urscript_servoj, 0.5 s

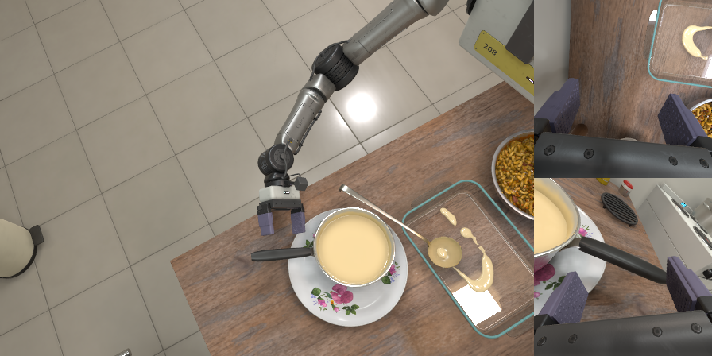R joints 46 20 -38 68 -81 37 -106, 711 -82 110, 54 82 -19, 66 -27 70, 94. L joints 50 119 -46 135 -84 64 13, 305 489 284, 37 6 -93, -19 -97 -14, 94. Torso joints 357. Camera 818 185 1178, -14 -35 -93, -78 62 -11
servoj([0.7958, 0.3435, -0.6661, 1.1891, -1.4151, 0.6445, -1.8521]) # right
rq_move(0) # right
servoj([0.8698, 2.0768, -0.7956, 2.3538, -1.4660, 1.1244, 0.2303]) # left
rq_move(0) # left
set_torso([0.357])

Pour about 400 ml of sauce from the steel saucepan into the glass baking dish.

servoj([0.8579, 0.1884, -0.6354, 0.9512, -1.3642, 0.6568, -2.0652]) # right
servoj([0.8698, 2.0763, -0.7953, 2.3530, -1.4655, 1.1245, 0.2297]) # left
